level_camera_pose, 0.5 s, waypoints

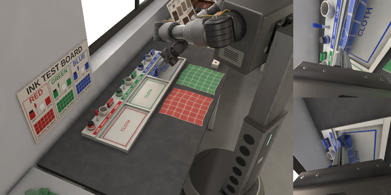R 168 987 1648, -54 81 24, 74 59 -34, 2. L 90 988 1476, -53 81 24, 74 59 -33, 2. Base. Camera 1075, 0 65 76, 100 0 0
R542747662446581524574559466002 L523747619447581524574559467002 B500500500

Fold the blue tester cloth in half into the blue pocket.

R548753659446581524573559466001 L529753616446581524574559467001 B500500499
